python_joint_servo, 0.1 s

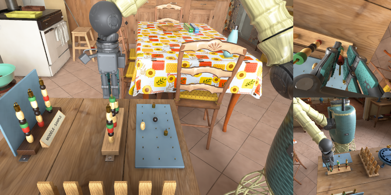R joints 152 33 21 112 -47 -59 39, 670 -277 103, 0 0 -100, -6 -100 0, 16. Torso joints 467. Camera 613 266 427, -10 -84 -54, -100 9 4
arm.servo_j([2.656, 0.580, 0.373, 1.958, -0.819, -1.028, 0.673])
arm.gripper.move(0.016)
torso.move(0.467)

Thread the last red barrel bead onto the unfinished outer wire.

arm.servo_j([2.643, 0.578, 0.365, 1.965, -0.828, -1.005, 0.679])
arm.gripper.move(0.028)
torso.move(0.465)
